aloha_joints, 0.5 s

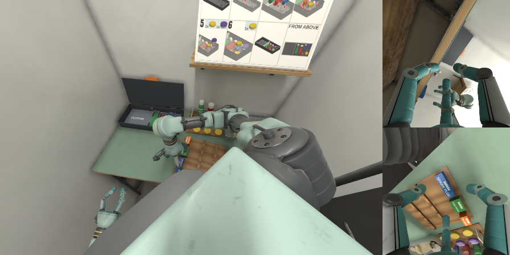R joints 40 40 -63 119 106 -129 141, 348 -195 907, -12 -3 -99, 89 -45 -9, 89, tips 0 -53 147, 46 26 147, -46 26 146. L joints -1 19 -22 64 -48 55 -91, 439 111 812, 66 -75 0, 66 58 49, 33, tips 0 25 147, 21 -12 147, -22 -12 147. Torso joints 511. Base. Head -42 52. Camera 80 -51 1538, 46 -41 -79, -67 -74 0
[-0.012, 0.331, -0.387, 1.117, -0.840, 0.963, -1.583, 0.24, 0.000, 0.025, 0.147, 0.021, -0.012, 0.147, -0.022, -0.012, 0.147, 0.702, 0.703, -1.100, 2.076, 1.855, -2.260, 2.461, 0.63, 0.000, -0.053, 0.147, 0.046, 0.026, 0.147, -0.046, 0.026, 0.146, 0.511, 0.000, 0.000, 0.000, -0.733, 0.908]

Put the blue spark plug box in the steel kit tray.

[-0.012, 0.331, -0.387, 1.117, -0.840, 0.963, -1.583, 0.24, 0.000, 0.025, 0.147, 0.021, -0.012, 0.147, -0.022, -0.012, 0.147, 0.758, 0.720, -1.230, 2.097, 1.852, -2.239, 2.525, 0.63, 0.000, -0.053, 0.146, 0.045, 0.026, 0.147, -0.045, 0.026, 0.146, 0.511, 0.000, 0.000, 0.000, -0.732, 0.908]
